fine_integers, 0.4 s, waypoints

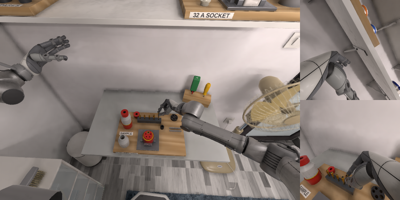R 605 2 134, -14 60 -79, 97 23 0, 0, tips 17 39 134, 19 59 135, 7 48 68, -11 46 60. L 584 396 540, 43 -90 10, -90 -43 -3, 104, tips 9 10 133, 25 -112 135, 7 -113 135, -11 -113 131. Camera 132 10 818, 63 7 -77, 11 -99 0
60476,157,13386,-15985,-20125,-5429,0,1671,3929,13392,1900,5905,13547,698,4847,6798,-1118,4639,6044,58412,39607,54048,14301,-9345,16132,10370,877,987,13310,2490,-11247,13484,650,-11253,13532,-1136,-11325,13128

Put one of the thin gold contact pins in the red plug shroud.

54129,3505,18084,-16006,-20214,-5321,0,1872,5285,12989,1946,4584,13070,697,4849,6788,-1116,4616,6015,58403,39646,54044,14304,-9359,16140,10370,877,987,13311,2492,-11248,13484,650,-11251,13532,-1137,-11324,13128
